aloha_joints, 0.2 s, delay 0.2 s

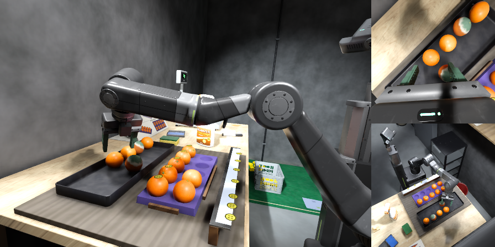R joints 75 53 28 -20 82 -130, 119 -748 110, -25 -35 -90, -81 58 0, 76. Torso joints 285. Base. Camera 628 -317 319, -91 -36 -19, -37 93 5
[1.308, 0.923, 0.492, -0.345, 1.436, -2.261, 0.69, 0.285, 0.000, 0.000, 0.000]

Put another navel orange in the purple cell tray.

[1.311, 0.955, 0.446, -0.348, 1.443, -2.277, 0.69, 0.285, 0.000, 0.000, 0.000]
